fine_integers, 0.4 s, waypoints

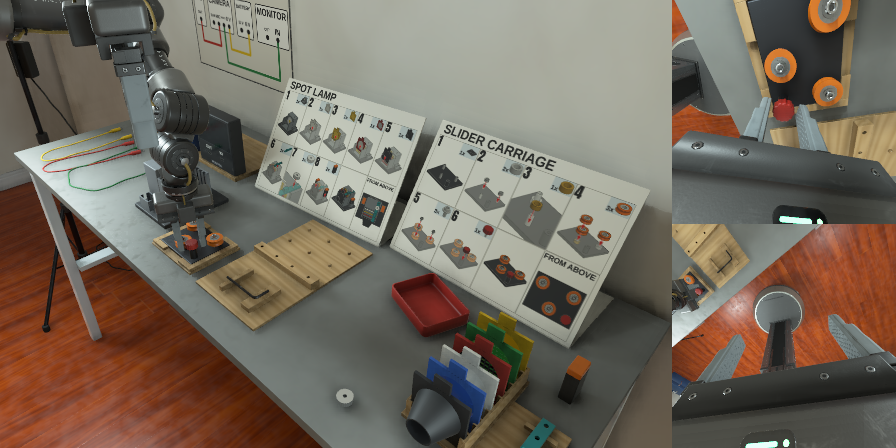R 360 -141 476, 0 0 -100, 0 -100 0, 110. L 416 234 47, 0 0 -100, 100 -4 0, 34. Base. Camera 346 -700 680, 33 77 -55, 92 -40 0
36030,-14050,47632,-31409,-6,9,11000,41619,23442,4749,-22603,-21797,-59,3421,0,0,0

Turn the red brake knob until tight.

36038,-14075,47624,-31410,-6,6,11000,41609,23362,4738,-10157,-29785,-50,3421,-39,5,1
